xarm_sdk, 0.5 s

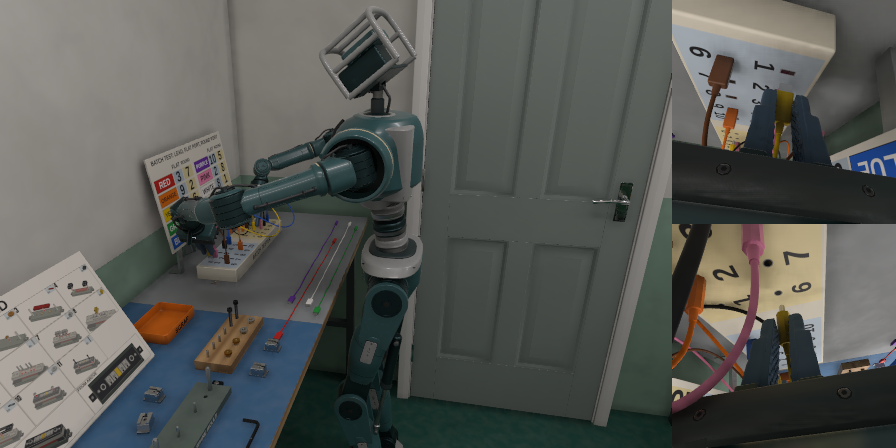R 490 -181 93, -1 54 -84, -100 -1 0, 10. L 547 74 90, 1 -55 -84, 100 1 0, 15. Base. Camera -149 1355 711, 20 -91 -36, -98 -21 0
right.set_servo_cartesian([490.0, -181.2, 93.4, 179.9, 32.8, -89.3])
right.set_gripper_position(81)
left.set_servo_cartesian([547.2, 74.3, 89.9, 179.7, 33.1, 90.4])
left.set_gripper_position(114)
base.move(0.0, 0.0, 0.0)

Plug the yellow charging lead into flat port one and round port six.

right.set_servo_cartesian([491.8, -182.0, 79.4, 180.0, 32.8, -89.4])
right.set_gripper_position(4)
left.set_servo_cartesian([546.6, 75.2, 77.7, 179.8, 33.1, 90.5])
left.set_gripper_position(0)
base.move(0.2, -0.2, 0.0)
